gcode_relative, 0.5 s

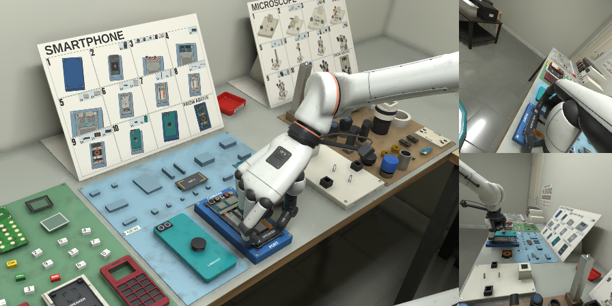R 349 347 35, -1 0 -100, -35 94 0, 35, tips 22 28 163, 22 105 164, 9 62 98, -14 57 88, -30 56 79. Base. Camera -299 764 740, 74 -36 -57, -36 -93 11

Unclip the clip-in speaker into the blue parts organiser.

G91 G1 X-0.2 Y0.1 Z3.0 A0.0 B0.0 C0.0 S19.9
M100 (middle) 0.1 0.6 -6.3
M100 (ring) -0.7 1.6 -6.0
M100 (little) -0.9 1.6 -4.4
